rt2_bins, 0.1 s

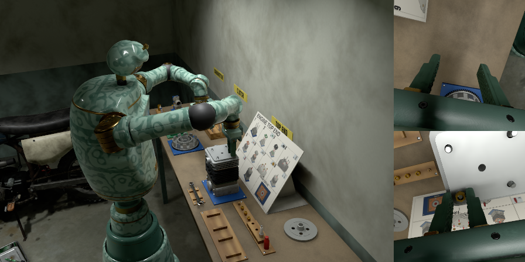R 479 -17 212, 0 0 -100, -27 96 0, 20. L 370 251 207, 7 -20 -98, -97 -26 -1, 56. Base. Camera 380 -1330 976, -3 89 -45, 100 0 -6

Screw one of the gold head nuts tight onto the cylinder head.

0 128 128 128 130 128 84 255 128 128 128 128 128 128 126 128 128 128
